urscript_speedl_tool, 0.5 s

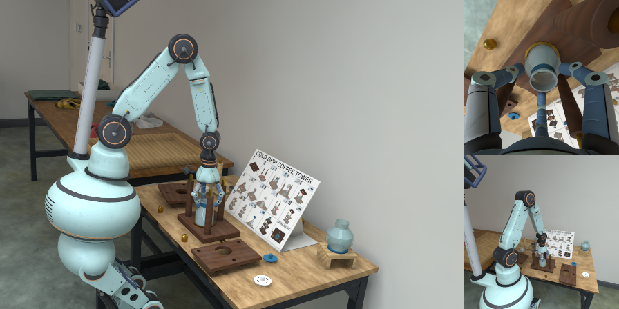R -37 723 1669, 1 100 0, 71 0 71, 62, tips 0 -39 147, 34 20 147, -33 20 147. Base. Camera 839, 3 30 95, 100 -9 0

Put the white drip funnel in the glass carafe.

speedl(in_tool([0.015, 0.013, -0.172, -0.01, 0.00, -0.04]), a=5)
rq_move(122)
set_thumb([0.000, -0.004, 0.000])
set_index([0.003, 0.002, 0.000])
set_middle([-0.003, 0.001, -0.001])
set_base([0.000, 0.000, 0.000])
